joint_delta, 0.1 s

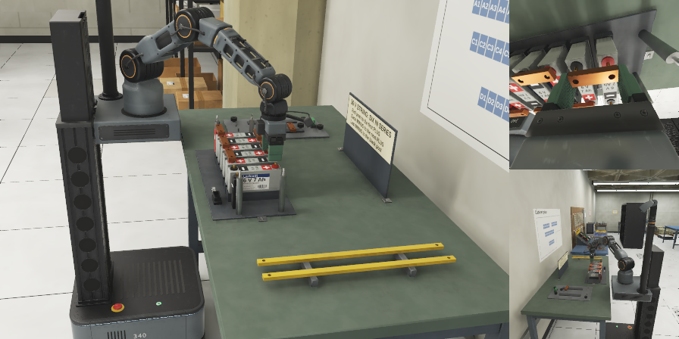R joints 53 51 67 0 62 -52, 412 -461 140, 0 0 -100, 0 -100 0, 69. Torso joints 579. Base. Camera 55 -1826 739, 20 88 -42, 98 -20 4

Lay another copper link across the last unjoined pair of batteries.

R498499503500498504490 B500500500
